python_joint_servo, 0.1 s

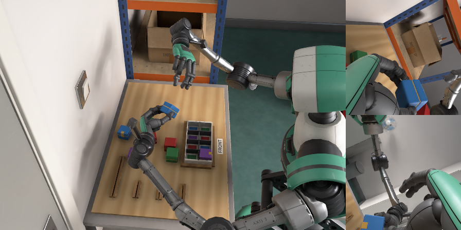R joints 78 27 -21 79 119 -100 -76, 519 -97 303, 14 66 -74, -57 66 49, 60, tips 15 9 124, 24 84 125, 6 84 125, -10 40 66, -22 39 60. L joints 78 32 -61 77 140 -56 34, 557 -39 214, -59 -81 5, -76 57 32, 39, tips 14 -18 124, 23 -72 126, 6 -73 125, -10 -42 56, -22 -42 51. Torso joints 180. Base. Camera 345 778 1016, 16 -70 -70, -97 -23 1
right.servo_j([1.355, 0.476, -0.359, 1.377, 2.084, -1.737, -1.319])
right.gripper.move(0.060)
right.move_thumb(0.015, 0.009, 0.124)
right.move_index(0.024, 0.084, 0.125)
right.move_middle(0.006, 0.084, 0.125)
right.move_ring(-0.010, 0.040, 0.066)
right.move_little(-0.022, 0.039, 0.060)
left.servo_j([1.368, 0.566, -1.072, 1.340, 2.438, -0.984, 0.599])
left.gripper.move(0.039)
left.move_thumb(0.014, -0.018, 0.124)
left.move_index(0.023, -0.072, 0.126)
left.move_middle(0.006, -0.073, 0.125)
left.move_ring(-0.010, -0.042, 0.056)
left.move_little(-0.022, -0.042, 0.051)
torso.move(0.180)
base.move(0.000, 0.000, 0.000)

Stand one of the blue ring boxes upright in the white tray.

right.servo_j([1.343, 0.428, -0.399, 1.326, 2.033, -1.707, -1.388])
right.move_thumb(0.016, 0.009, 0.124)
right.move_little(-0.021, 0.039, 0.060)
left.servo_j([1.297, 0.510, -0.959, 1.255, 2.482, -1.128, 0.778])
left.gripper.move(0.025)
left.move_thumb(0.016, -0.030, 0.123)
left.move_index(0.023, -0.065, 0.124)
left.move_middle(0.006, -0.068, 0.124)
left.move_ring(-0.010, -0.042, 0.057)
